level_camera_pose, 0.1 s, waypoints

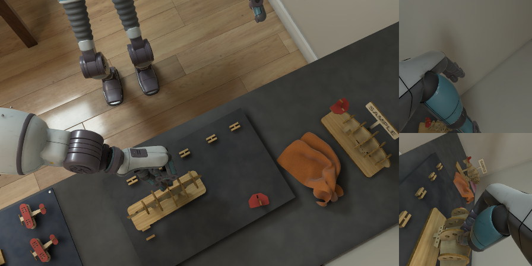R -87 1037 172, 34 81 -47, 90 -15 40, 0, tips 22 45 154, 25 64 155, 9 56 79. L 165 627 465, 61 23 -76, -78 0 -63, 119, tips 21 14 152, 30 -130 154, 6 -130 154. Camera 1984, 0 96 29, 100 0 0
R478759293534581453590485540000t500500500i500500500m500500500 L541657366561523424422500437119t500500500i500500500m500500500

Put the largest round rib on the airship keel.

R478760293t504512497i501496499
